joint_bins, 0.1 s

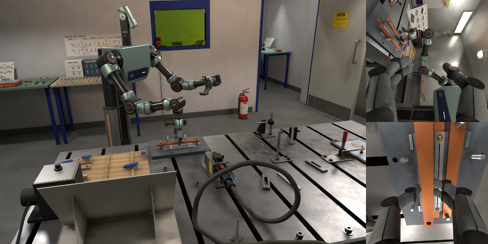R joints 31 2 74 3 -106 -129, 573 -252 59, -2 1 -100, -63 78 2, 20, tips 0 -19 145, 12 18 147, -12 18 147. L joints 30 19 74 107 -99 100, 546 144 295, -6 -100 -4, -7 -4 100, 64, tips 0 41 146, 12 -40 147, -12 -40 147. Torso joints 774. Base. Camera 1293 -1522 707, -45 83 -34, 88 46 -4

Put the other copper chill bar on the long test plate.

128 128 125 128 131 128 11 128 128 128 128 128 128 128 128 128 128 128 128 128 128 128 129 128 128 128 128 128 128 128 128 128 128 128 128 128
